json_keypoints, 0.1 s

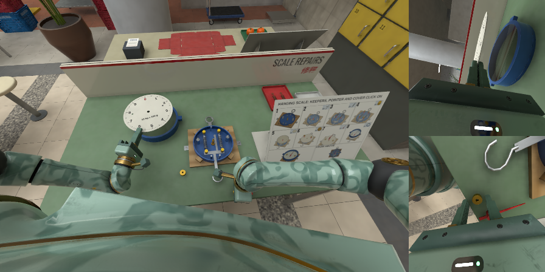R 255 -90 34, 0 1 -100, 100 9 0, 38. L 403 328 122, 100 1 2, 2 -1 -100, 2. Base. Head 9 58. Camera 110 10 633, 52 9 -85, 16 -99 0
{"right": {"points": [254.2, -90.9, 154.2, 225.9, -92.6, 34.0, 283.4, -87.3, 34.3]}, "left": {"points": [282.5, 327.4, 119.5, 402.8, 328.0, 111.4, 402.3, 328.2, 133.0]}, "base": [0.0, 0.0, 0.000], "head": [0.163, 1.014]}

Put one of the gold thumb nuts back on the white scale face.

{"right": {"points": [254.8, -94.0, 136.9, 226.6, -95.7, 16.7, 284.2, -90.5, 17.1]}, "left": {"points": [282.8, 328.0, 118.8, 403.0, 328.6, 112.4, 402.4, 328.8, 132.4]}, "base": [0.1, 0.2, 0.000], "head": [0.164, 1.013]}
